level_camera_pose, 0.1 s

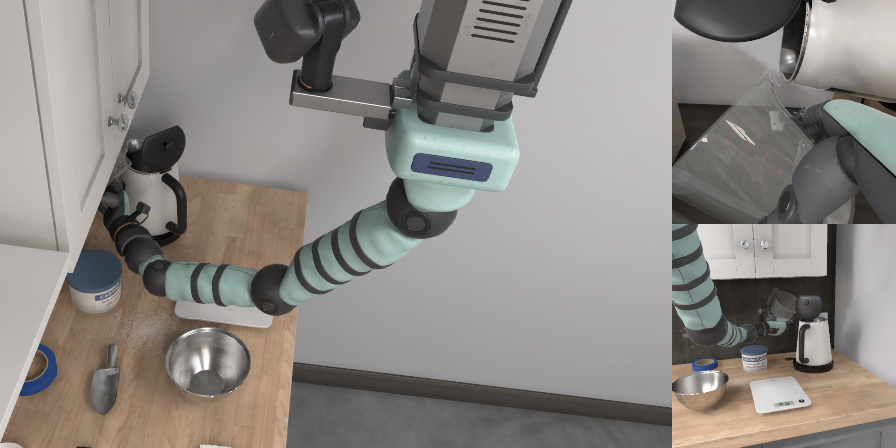R -370 1125 1240, -87 -37 32, 14 43 89, 96, tips 15 -10 124, 26 110 121, 5 107 125, -16 105 122, -39 98 105. Base. Camera 1351, 11 68 72, 99 -16 0
R408781560413463532514543589096t500500500i500500500m500500500r500500500l500500500 B500500500

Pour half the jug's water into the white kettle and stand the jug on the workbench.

R414784551410472534523536591089t502541503i502488504m499475501r497493502
